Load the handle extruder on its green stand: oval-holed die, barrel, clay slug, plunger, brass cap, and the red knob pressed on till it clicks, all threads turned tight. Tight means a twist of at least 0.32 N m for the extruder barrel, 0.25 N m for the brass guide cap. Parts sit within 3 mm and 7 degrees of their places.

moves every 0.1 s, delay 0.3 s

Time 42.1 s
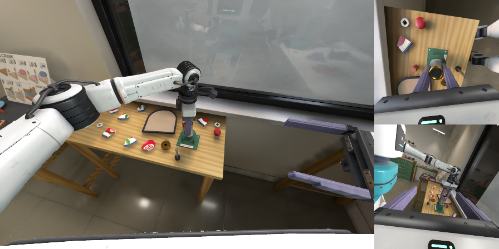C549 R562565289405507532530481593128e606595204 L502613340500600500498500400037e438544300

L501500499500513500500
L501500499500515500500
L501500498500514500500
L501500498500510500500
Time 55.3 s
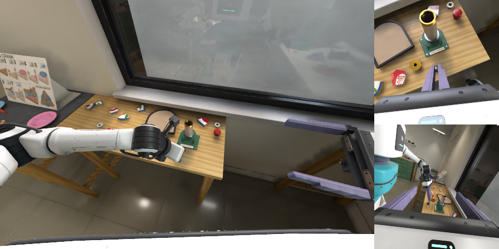C549 R563565289405507532530481593128e605595204 L490623316519591537588500453010e402560285

L505463510
L509455516
L511453521
L513453524500499500500
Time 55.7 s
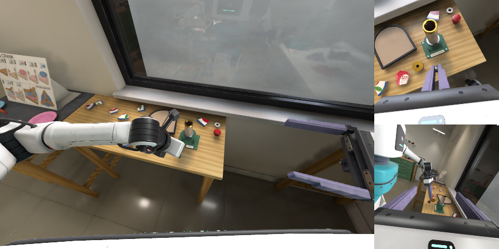C549 R563565289405507532530481593128e606595204 L491613318519591537588500453010e403555287

L514454527e520471514
L516458530
L517465532
L514480528
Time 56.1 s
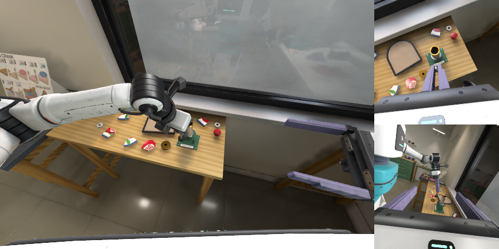C549 R562565289405507532530481593128e605595204 L496593328519591536589500454010e410544293

L509499518
L505508509
hold
L500501501
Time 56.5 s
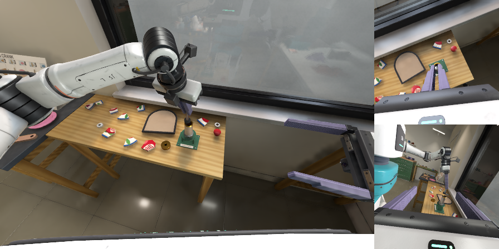C549 R562565289405507532530481593128e605595204 L502584339519591536589500454010e418538297

hold
hold
L499506500
L499512500
L500519500
